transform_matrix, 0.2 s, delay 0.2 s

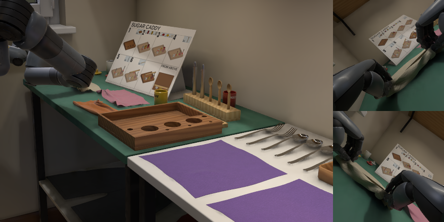R 576 111 834, 47 -8 -88, 87 -16 47, 0, tips 19 44 121, 25 59 123, 6 51 126, -13 49 121. L 638 277 835, 39 -21 -89, -79 42 -45, 0, tips 19 -50 118, 25 -61 126, 6 -54 124, -13 -50 121. Base. Camera -591 -1311 1264, 74 61 -29, 64 -77 2
right matrix: 0.173 0.868 0.466 0.576 0.985 -0.155 -0.076 0.111 0.006 0.472 -0.882 0.834; gripper: 0.000; thumb: 0.019 0.044 0.121; index: 0.025 0.059 0.123; middle: 0.006 0.051 0.126; ring: -0.013 0.049 0.121
left matrix: -0.475 -0.787 0.395 0.638 -0.880 0.424 -0.212 0.277 -0.001 -0.448 -0.894 0.835; gripper: 0.000; thumb: 0.019 -0.050 0.118; index: 0.025 -0.061 0.126; middle: 0.006 -0.054 0.124; ring: -0.013 -0.050 0.121
base: 0.000 0.000 0.000

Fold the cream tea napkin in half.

right matrix: 0.173 0.862 0.477 0.568 0.985 -0.153 -0.081 0.114 0.004 0.484 -0.875 0.827; thumb: 0.022 0.073 0.105; index: 0.024 0.042 0.116; middle: 0.006 0.036 0.118
left matrix: -0.475 -0.778 0.412 0.629 -0.880 0.420 -0.222 0.280 0.000 -0.468 -0.884 0.828; thumb: 0.021 -0.071 0.106; index: 0.023 -0.036 0.114; middle: 0.006 -0.044 0.119
